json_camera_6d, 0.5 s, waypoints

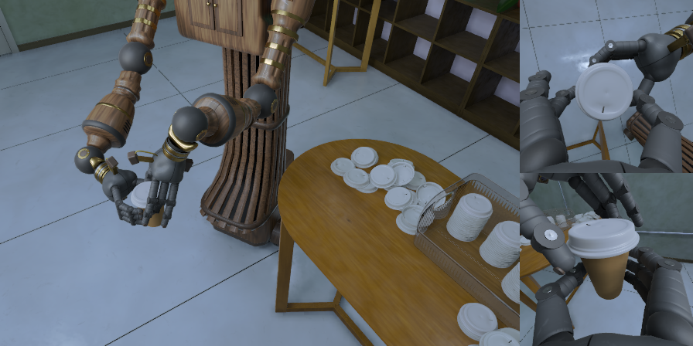R -278 85 1000, 79 51 -34, -60 54 -59, 52, tips 0 -36 145, 23 35 147, 0 34 147, -23 33 147. L -266 52 970, -51 67 55, -29 -73 62, 78, tips 0 50 145, 23 -84 142, 0 -46 147, -23 -84 142. Camera 898, 1 -73 -69
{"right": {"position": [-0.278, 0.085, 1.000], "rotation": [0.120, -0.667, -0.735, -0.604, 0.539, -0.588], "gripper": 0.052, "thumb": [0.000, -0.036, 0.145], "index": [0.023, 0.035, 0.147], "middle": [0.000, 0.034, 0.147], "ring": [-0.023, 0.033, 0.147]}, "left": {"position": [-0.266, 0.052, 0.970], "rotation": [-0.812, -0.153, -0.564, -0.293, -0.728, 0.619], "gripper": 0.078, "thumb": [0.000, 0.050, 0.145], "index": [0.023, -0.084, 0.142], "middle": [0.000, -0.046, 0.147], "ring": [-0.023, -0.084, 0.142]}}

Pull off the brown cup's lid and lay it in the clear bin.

{"right": {"position": [-0.278, 0.085, 1.000], "rotation": [0.120, -0.667, -0.736, -0.603, 0.539, -0.587], "gripper": 0.035, "thumb": [0.000, -0.022, 0.143], "index": [0.023, 0.024, 0.146], "middle": [0.000, 0.026, 0.146], "ring": [-0.023, 0.026, 0.146]}, "left": {"position": [-0.266, 0.052, 0.970], "rotation": [-0.812, -0.154, -0.563, -0.293, -0.728, 0.620], "gripper": 0.093, "thumb": [0.000, 0.057, 0.145], "index": [0.023, -0.102, 0.130], "middle": [0.000, -0.055, 0.147], "ring": [-0.023, -0.101, 0.131]}}
